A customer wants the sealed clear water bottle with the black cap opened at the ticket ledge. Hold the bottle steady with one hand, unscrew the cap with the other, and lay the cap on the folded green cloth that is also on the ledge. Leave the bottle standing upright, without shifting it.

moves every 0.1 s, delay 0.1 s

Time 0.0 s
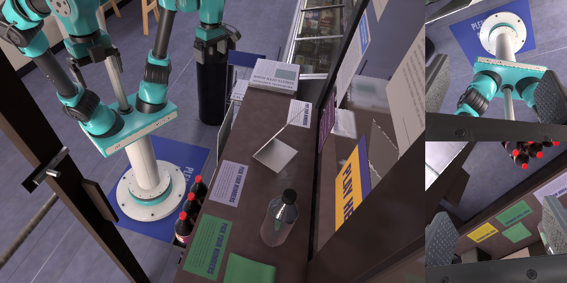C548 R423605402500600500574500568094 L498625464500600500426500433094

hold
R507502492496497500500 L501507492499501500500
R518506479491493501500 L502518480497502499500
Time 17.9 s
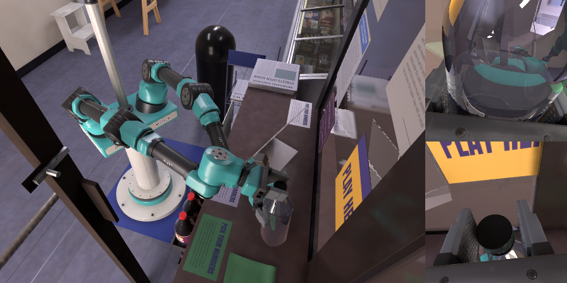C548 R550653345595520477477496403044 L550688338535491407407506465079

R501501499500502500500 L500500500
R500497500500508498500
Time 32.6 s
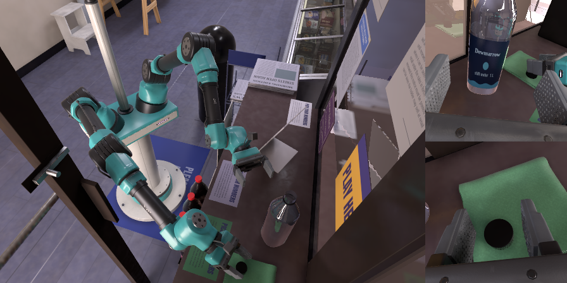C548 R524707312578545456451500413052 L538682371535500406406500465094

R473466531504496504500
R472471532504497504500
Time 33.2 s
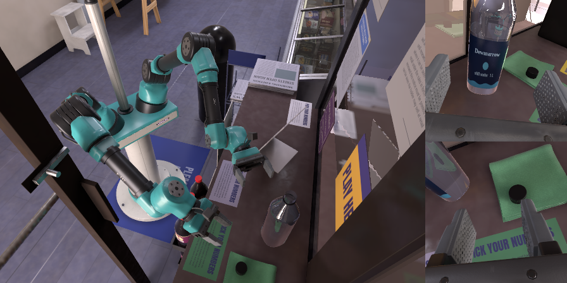C548 R508688329577553465456504410052 L538682371535500406406500465094

hold
R500500500
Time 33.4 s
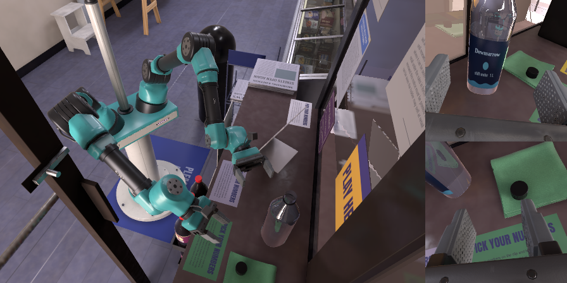C548 R508688329577553465456504410052 L538682371535500406406500465094

hold
hold
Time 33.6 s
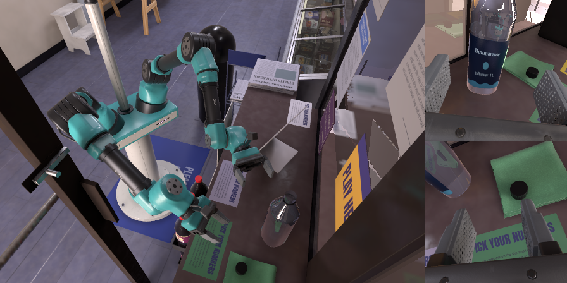C548 R508688329577553465456504410052 L538682371535500406406500465094

hold
hold
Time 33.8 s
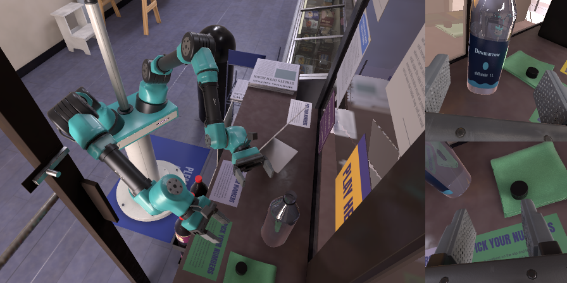C548 R508688329577553465456504410052 L538682371535500406406500465094

hold
hold
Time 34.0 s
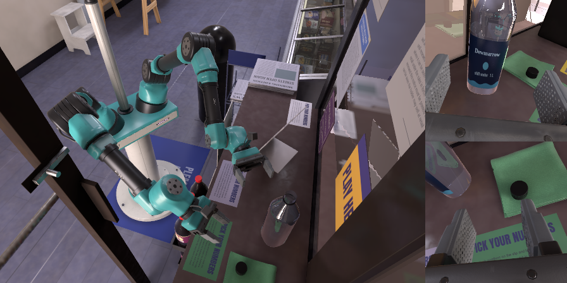C548 R508688329577553465456504410052 L538682371535500406406500465094

hold
hold
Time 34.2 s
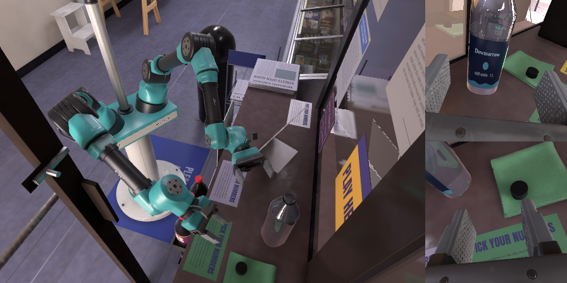C548 R508688329577553465456504410052 L538682371535500406406500465094

hold
hold
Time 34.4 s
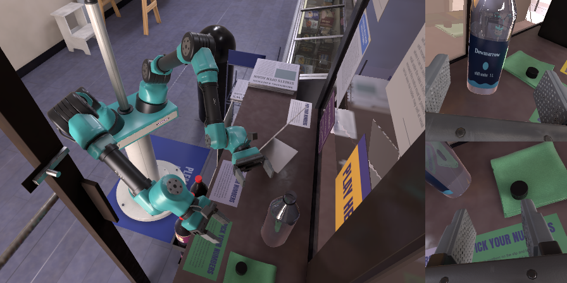C548 R508688329577553465456504410052 L538682371535500406406500465094

done
